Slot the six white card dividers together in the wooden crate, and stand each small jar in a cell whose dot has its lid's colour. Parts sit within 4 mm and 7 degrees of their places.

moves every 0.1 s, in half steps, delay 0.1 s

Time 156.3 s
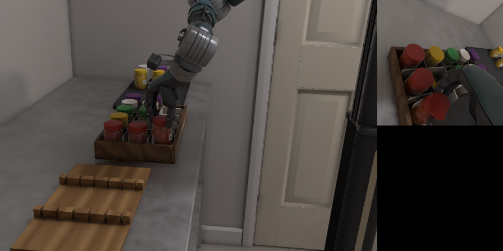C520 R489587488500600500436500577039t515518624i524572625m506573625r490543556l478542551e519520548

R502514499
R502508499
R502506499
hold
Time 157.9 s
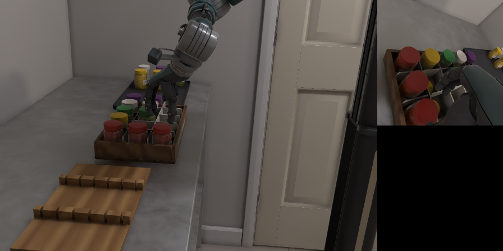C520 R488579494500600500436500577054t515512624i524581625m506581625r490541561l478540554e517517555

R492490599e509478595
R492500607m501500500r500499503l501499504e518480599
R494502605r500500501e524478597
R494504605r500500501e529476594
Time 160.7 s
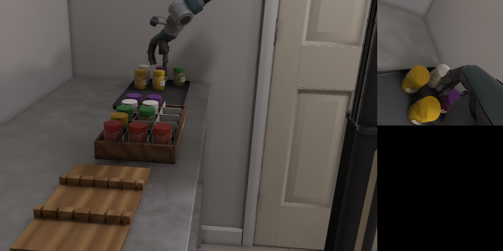C520 R477582639500600499436500577055t515512624i523582625m507581625r490540566l479539560e563486623

R503498498
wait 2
R502518499503500501500
R500534500
R499542498
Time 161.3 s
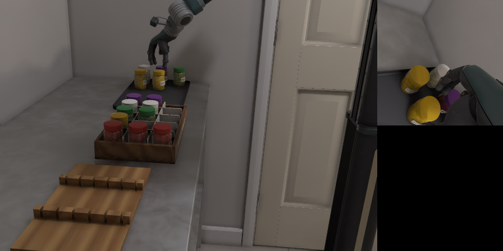C520 R478584639500600500436500577055t515512624i523582625m507581625r490540566l479539560e563487623

R502536499
R503522498
hold
hold
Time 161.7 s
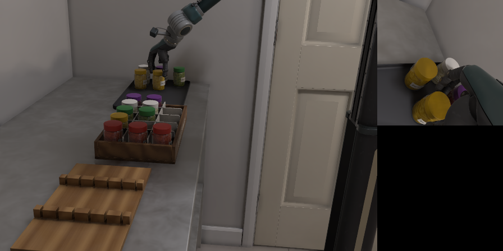C520 R477591640500600501436499577055t515512624i523582625m507581625r490540566l479539560e560491621

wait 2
Rt500503500i500497500m500497500
Rt500505500i500495500m500495500
Rt500505500i500495500
Rt500504500i500495500m500495500
Rt500504500i500495500m500495500
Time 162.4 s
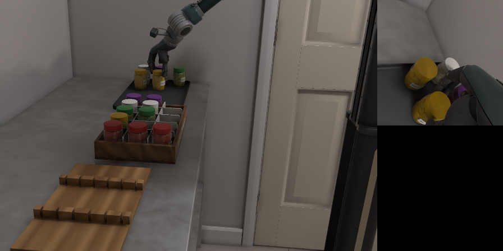C520 R477591640500600501436499577045t515517624i523577626m507577625r490540566l479539560e560491621

Rt500504500i500495500m500499500
R502498496t500501500i500499500
Rt501506499i500498499m500497499r500500499l500500499
Rt501512498i500495499m499494499r500500497l500500497
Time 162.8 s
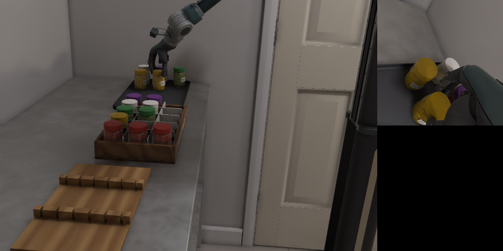C520 R477591639500600501436499577041t515518624i524574625m507575625r490540565l479539559e560491621

Rt501514497i499493498m499492498l501500497
R502494499t501513498i499493499r500500497l501501497
R502474499t501514498i499492499m500492498r500500497l501501497
R502446499
R503414498r500500497l500500498
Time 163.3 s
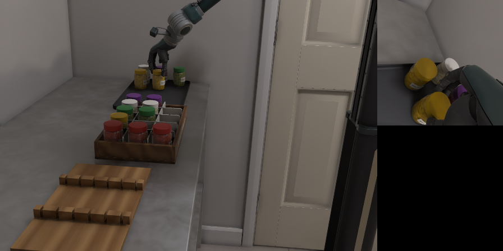C520 R477590639500600501436499577040t515519624i523573625m506574625r490540562l479540555e560490621

R505398489
R502412460t501515497r500501497l500500498
R502442424e505482504
R499470399e486492497
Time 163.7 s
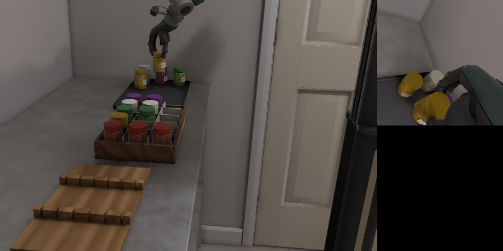C520 R478571637500600501436499577040t515519624i524573625m506574625r490540559l479540553e567483625

R498490390r500501498l500501499e476504492
R500498386e468514488
R502498385e461512485
R500498386r499502499l500501499
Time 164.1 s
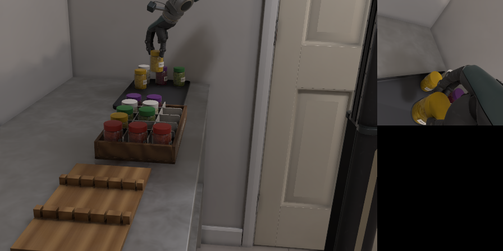C520 R477568614500600501436499577040t515519624i524573625m506574625r490542556l478541551e563483624

R500498386
R500498386
R500498386e445518469
R500498386e442518464
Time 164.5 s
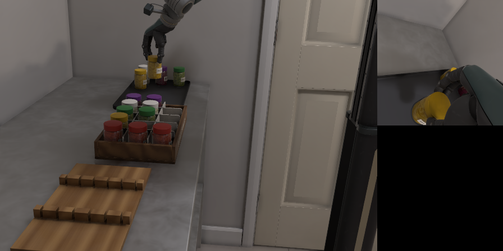C520 R476568590500600501436499577040t515519624i524573625m506574625r490543556l478542551e553487619

R500498386e440522458
R502498385497500499500e440526451
R503498387e439522445
R502498388e439524438
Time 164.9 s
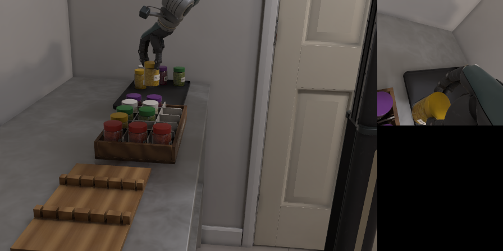C520 R476568566500600500436500577040t515519624i524573625m506574625r489543556l478542551e539492610

R500496386e440528429
R500496386e444528424
R500498386e446522420
R502500388e450522415
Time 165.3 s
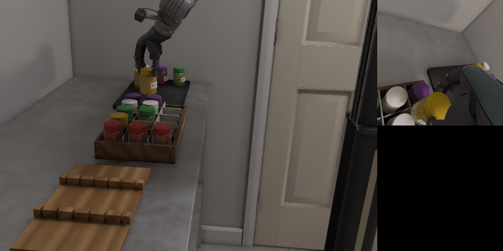C520 R476567542500600500436500577040t515519624i524573625m506574625r489543556l478542551e526498595

R503498387t500515497e457522411
R503498390e463520409
R502498395e468516410
R501498412e477512424
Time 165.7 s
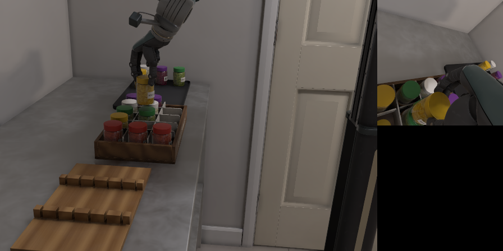C520 R475568518500600500436500577039t515519624i524573625m506574625r489543556l478542551e516502576

R502496436
R502496467
R503498491
hold
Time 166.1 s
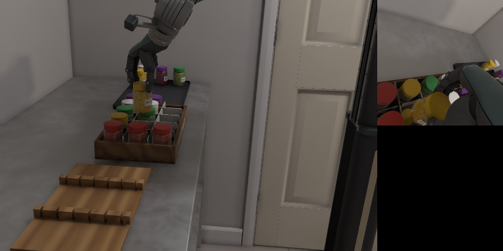C520 R475567504500600500436500577039t514519624i524573625m506574625r489543556l478542551e513504563

hold
R500516500
R501532502
R501546502
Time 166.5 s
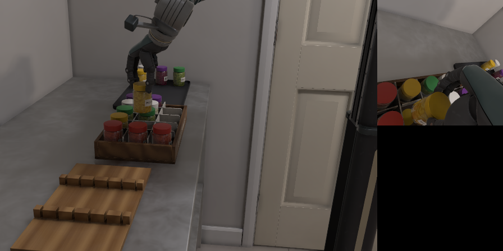C520 R475569504500600500436500577039t514519624i524573625m506574625r489543556l478542551e513505563

R500552500
R502556499e508522487
R503556498500500500500e508518490
R503548498
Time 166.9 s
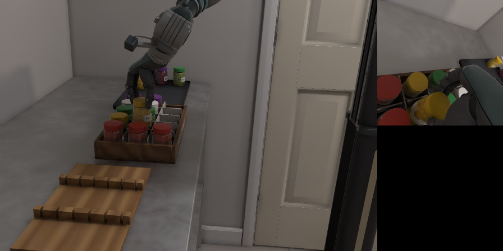C520 R475580505500600500436500577039t514519624i524573625m506574625r489543556l478542551e515510562

R502536499
R501522497
R502514499
R502508499
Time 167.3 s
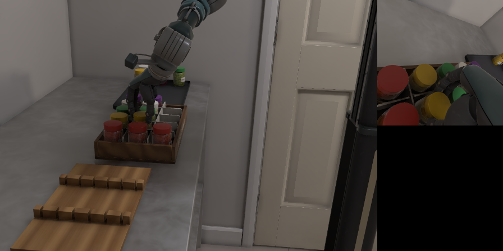C520 R475589505500600500436500577039t514519624i524573625m506574625r489543556l478542551e517514560

R502506499
hold
hold
hold
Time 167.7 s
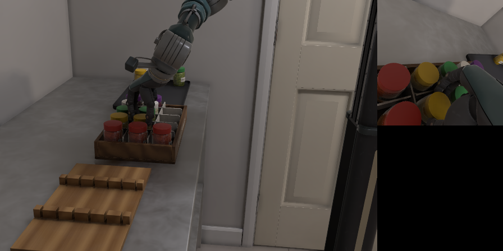C520 R475590505500600500436500577040t514518624i523573625m506574625r489543556l478542551e517514559

Rt500507499i499496499m500496499
R502498499t500501500i500500501m500499500
Rt500499500i500501500m500501500
Rt500499500i500502500m500502500
Rt500499500i500503500m500503500
R502494499t500498500i500503500m500503500
R502474499t501494500i500507500m500506500r500498504l500499503
R501452502t501496500r500499503
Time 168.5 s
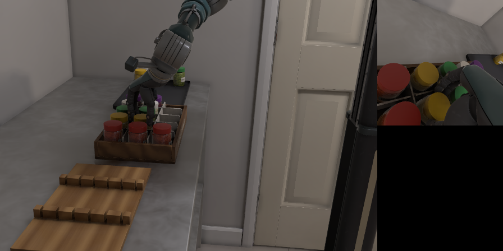C520 R475589505500600500436500577047t514515624i524577626m506578625r489543556l478542551e517513560

R497444528r500498507l501498506e491468537
R495452561r500500504l501499503e498464562
R491472590r500500504e512468581
R490492606r500500502l500500502e523474588
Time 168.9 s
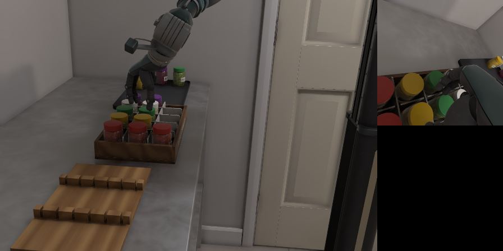C520 R474579511500600500436500577055t515511624i523582626m506582625r490541562l478540556e516508568

R488500612r500500502e532480587
R488502612e536478582
R487502610r500499501l501500502e537476576
R489502609r500499501e538472571
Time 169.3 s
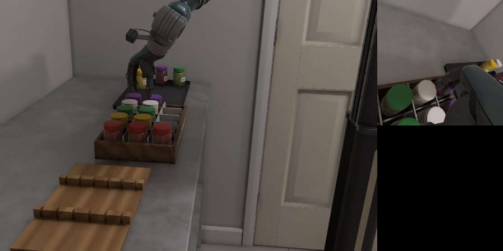C520 R472579535500600500436500577056t515511624i523582626m506582625r490541564l478540558e522503587

R489502609
R487502610r500500501
R487502610
R488502612e542478549
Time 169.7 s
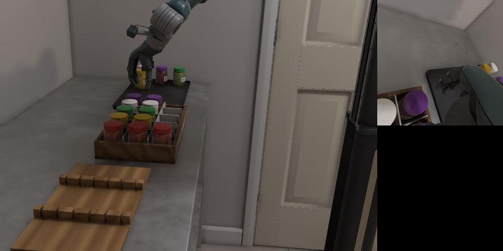C520 R468580562500600500436501577056t515511624i523582626m506582625r490541566l479539560e534497604

R490502610e541478542
R487500610e539480536
R487502610e536482531
R487502610e532484526
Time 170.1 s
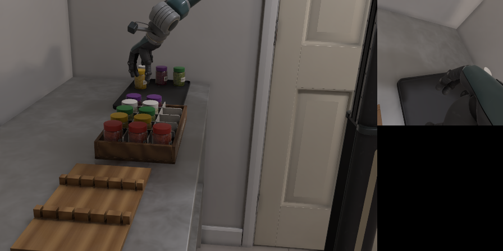C520 R466581587500600499436501577056t515511624i523582626m506582625r490541566l479539560e543492612

R489502609e526488521
R489500609
R490500610
R490502610
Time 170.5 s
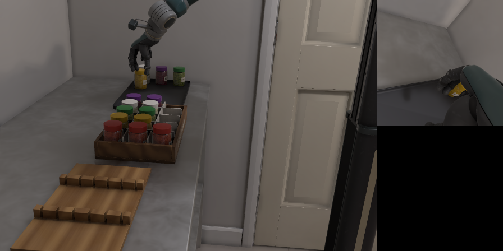C520 R463581608500600499436501577056t515511624i523582626m506582625r490541566l479539560e547490615

R489502609
R488500604e493500497
R491500583
R493498558
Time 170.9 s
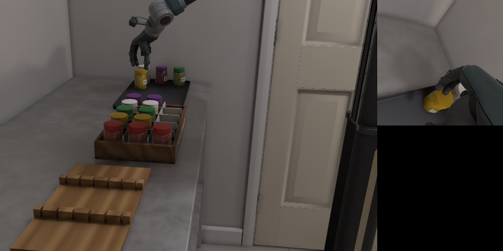C520 R460582635500600499436501577056t515511624i523582626m506582625r490541566l479539560e548490616

R500498529503500501500
hold
R503498498
hold
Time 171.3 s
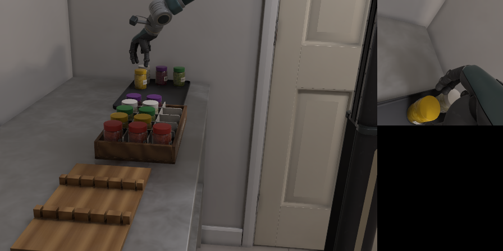C520 R460582641500600500436500577056t515511624i523582626m506582625r490541566l479539560e548491616

R502502496
R501516497
R498532501
R500540500
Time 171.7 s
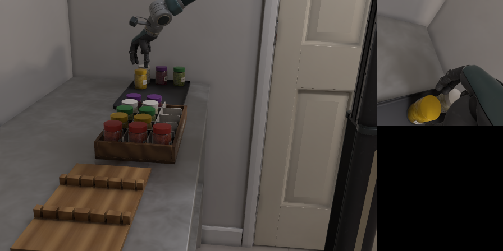C520 R460585641500600500436500577056t515511624i523582626m506582625r490541566l479539560e546493614

R501536497
R502520496
hold
hold
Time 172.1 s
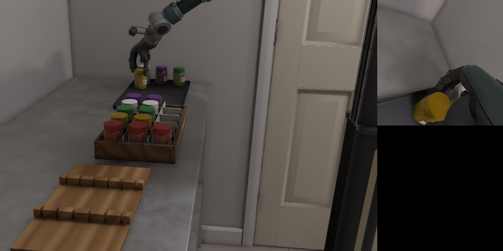C520 R459591641500600500436500577056t515511624i523582626m506582625r490541566l479539560e545496612

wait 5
R503496498
hold
hold
hold
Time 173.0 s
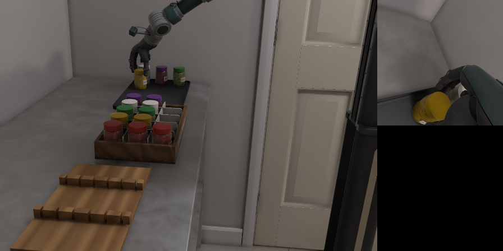C520 R459591641500600500436500577056t515511624i523582626m506582625r490541566l479539560e545496612

Rt500505500i500495500m500495500
hold
Rt500505500i500495500m500495500
Rt500504500i500494500m500495500
Rt500504500i500494500m500495500
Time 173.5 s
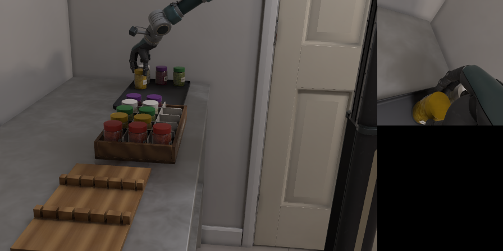C520 R459591641500600500436500577044t515517625i523575626m506576625r490541566l479539560e545496612

Rt500504500i500494500m501500500
Rt500503499i500498499m500499499
Rt500509499i500496499m500496499r500500498l500500498
Rt501514497i499494498m499493498r500500497
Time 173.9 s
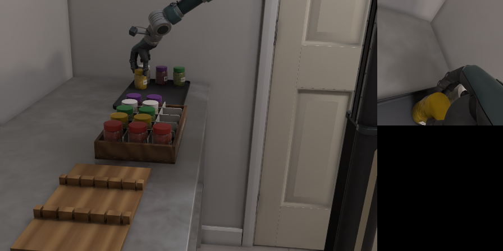C520 R459591641500600500436500577041t515518624i524573625m506575625r490541566l479539559e545496612

Rt501514498i499493499r500500497l501500497
R502484496t501515497i499492498m500492498r500500497
R502462496r500500497l501501498
R503432498r500500497l500500498e516462520
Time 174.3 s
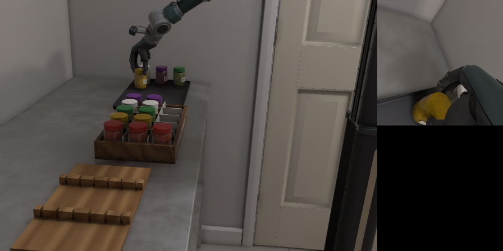C520 R459588641500600500436500577039t515519624i524572625m506574625r490541562l479540556e546494613

R505406497i499492499r500500497l500500498e521450527
R507404478
R513424448r500501497l500501498
R518452420
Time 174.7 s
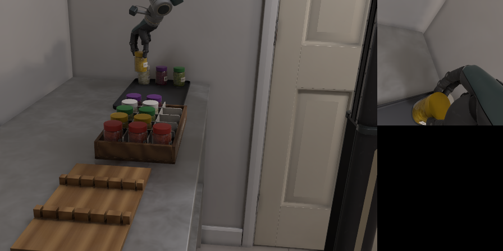C520 R460570636500600500436500577039t515519624i524572626m506574625r490541558l478540553e552485619

R523478402
R527494393r500501499l500501498
R527500393e496500498
R527500393e486502493
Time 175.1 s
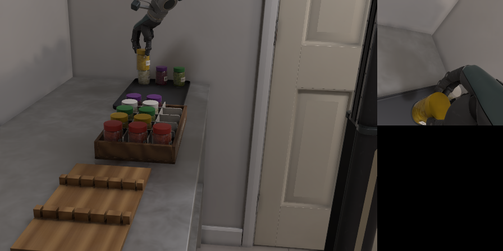C520 R465568615500600500436500577039t515519624i524572626m506574625r490542557l478542551e554484620

R527498393t502515497r500501499e482502491
R528498392
R527498393
R525498391
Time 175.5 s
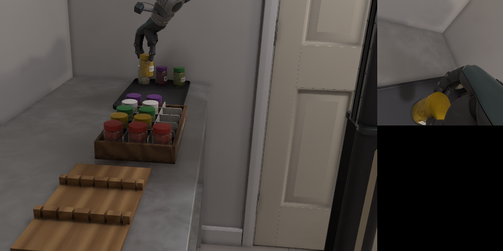C520 R470568595500600501436499577039t516519624i524572626m506574625r490543556l478542551e551485618

R527498393
R527498393e458514470
R527498393e455516465
R527498393e454520461
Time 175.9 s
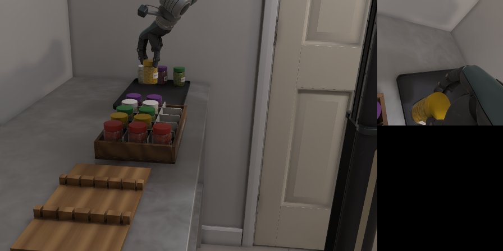C520 R475568572500600501436500577039t516519624i524572626m506574625r490543556l478542551e543489613

R527500393e453524455
R527498393e450524447
R527498393e451526441
R527498393498500501500e452526436
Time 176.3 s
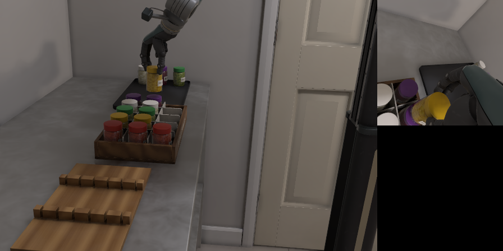C520 R481567547500600501436499577039t516519624i524572626m506574625r490543556l478542551e529495599

R527498393e454524432
R527498393e457526425
R527498393e461530418
R528498394499500498500e466530414
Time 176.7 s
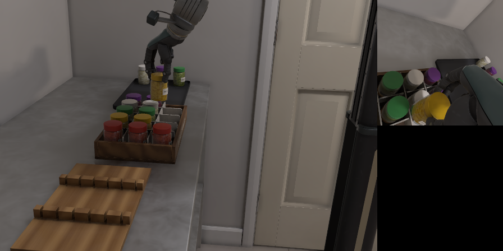C520 R485567527499600500436499577039t516519624i524572626m506574625r490543556l478542551e521499588

R527498397e470522412
R523498409e468502418
R520498429t500515497e474492433
R511498456e485496457
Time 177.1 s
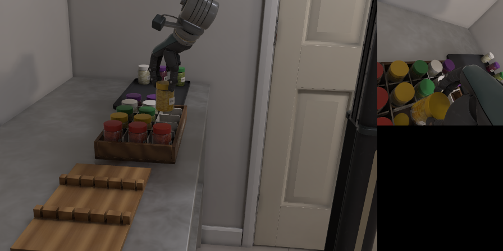C520 R490567505500600500436500577039t516519624i524572626m506574625r490543556l478542551e513503566

R507498481
hold
R502498499
hold
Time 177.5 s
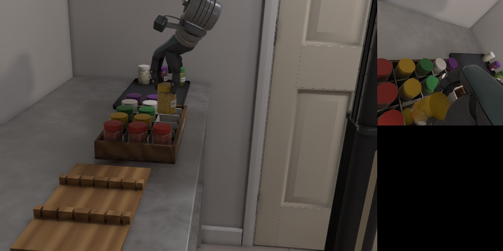C520 R491567503500600500436500577039t515519624i524572626m506574625r490543556l478542551e512503564

R500508500
R501524504
R500538507
R499548503
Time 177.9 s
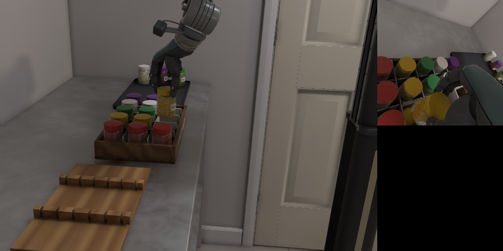C520 R490571503500600500436500577039t515519624i524572626m506574625r490543556l478542551e513504564

R502556499
R502558496e508522487
R502552496e507518488
R502542499e506516491
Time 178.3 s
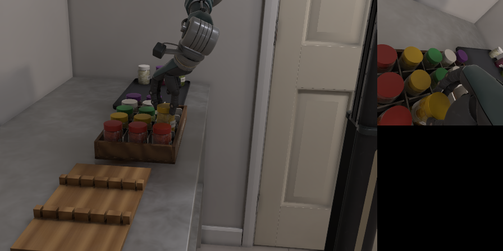C520 R490584503500600500436500577039t515519624i524572626m506574625r490543556l478542551e515510562

R503530501
R502518499
R501510497
R501508497
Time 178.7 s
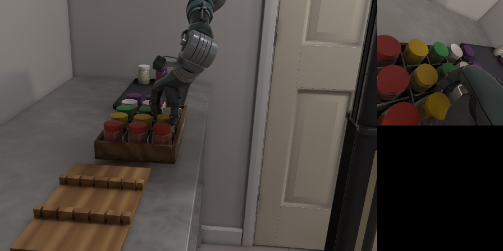C520 R490589504500600500436500577039t515519624i524572626m506574625r490543556l478542551e516513561

R502504499
hold
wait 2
Rt501507499i499496499m500497499
Rt500501500i500501500m500500501
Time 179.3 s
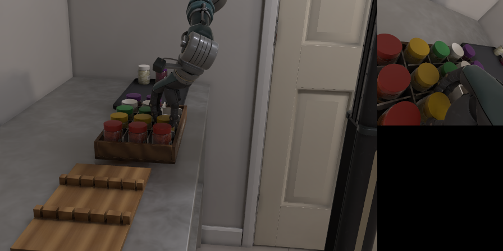C520 R490590504500600500436500577039t515518624i524572626m506574625r490543556l478542551e516513561

R502498499t500499500m500501500
Rt500499500i500502500m500502500
Rt500499500i500502500m500502500
R502496496t500498500i500503500m500503500
R502476496t500494500i500508500m500506500r500500503l500499503
